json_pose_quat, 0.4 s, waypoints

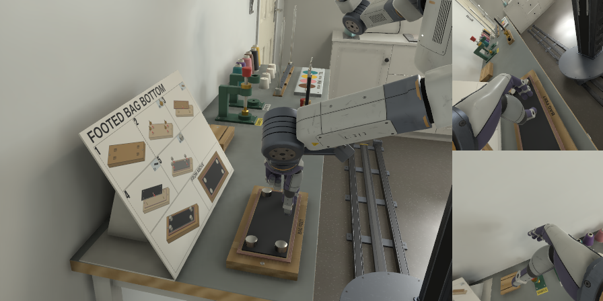R 544 -362 459, 49 66 -57, 75 -65 -11, 96, tips 15 -12 123, 21 106 124, 4 106 125, -13 107 122, -28 104 102. L 484 328 61, 0 0 -100, 18 98 0, 26, tips 16 -26 124, 24 -68 126, 6 -68 125, -10 -40 65, -22 -39 58. Base. Camera 576 1036 515, 5 -90 -43, -100 -6 2
{"right": {"position": [0.544, -0.362, 0.459], "rotation": [0.233, -0.817, -0.344, -0.399], "gripper": 0.096, "thumb": [0.015, -0.012, 0.123], "index": [0.021, 0.106, 0.124], "middle": [0.004, 0.106, 0.125], "ring": [-0.013, 0.107, 0.122], "little": [-0.028, 0.104, 0.102]}, "left": {"position": [0.484, 0.328, 0.061], "rotation": [0.001, 0.089, 0.996, 0.001], "gripper": 0.026, "thumb": [0.016, -0.026, 0.124], "index": [0.024, -0.068, 0.126], "middle": [0.006, -0.068, 0.125], "ring": [-0.010, -0.040, 0.065], "little": [-0.022, -0.039, 0.058]}, "base": [0.000, 0.000, 0.000]}

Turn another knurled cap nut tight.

{"right": {"rotation": [0.233, -0.817, -0.345, -0.399]}, "left": {"position": [0.502, 0.425, 0.055], "rotation": [-0.001, -0.087, 0.996, 0.000], "index": [0.024, -0.067, 0.126], "little": [-0.021, -0.039, 0.059]}}
